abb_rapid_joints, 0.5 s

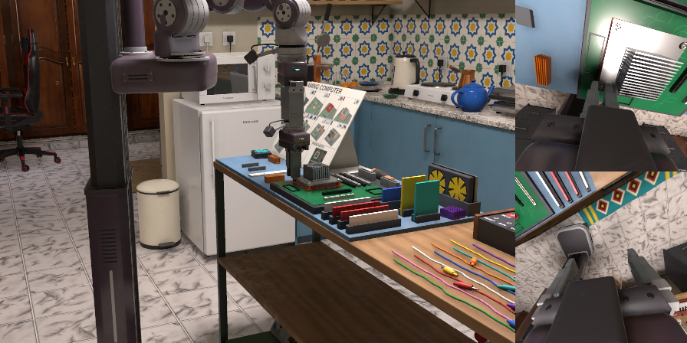R joints 39 4 47 105 0 24 -40, 291 -379 295, 0 0 -100, 0 -100 0, 94. L joints -26 74 6 101 8 -1 36, 373 34 68, 0 0 -100, 31 -95 0, 13. Torso joints 920. Base. Camera 39 -1748 512, 12 96 -24, 99 -13 -1
T_ROB_R: MoveAbsJ [39.5,4.0,47.5,104.7,0.0,23.9,-39.5], vmax, fine, tool0;
T_ROB_R: g_MoveTo 94.0;
T_ROB_L: MoveAbsJ [-26.3,73.8,5.6,101.1,8.2,-0.7,36.0], vmax, fine, tool0;
T_ROB_L: g_MoveTo 12.6;
Set_torso [919.9];
Set_base [0.0,0.0,0.0];

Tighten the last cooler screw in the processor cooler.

T_ROB_R: MoveAbsJ [39.5,3.2,48.2,104.3,0.0,24.3,-39.5], vmax, fine, tool0;
T_ROB_L: MoveAbsJ [-26.1,69.8,13.1,96.8,22.7,0.2,66.2], vmax, fine, tool0;
T_ROB_L: g_MoveTo 0.0;
Set_torso [918.8];
Set_base [0.0,0.1,0.0];
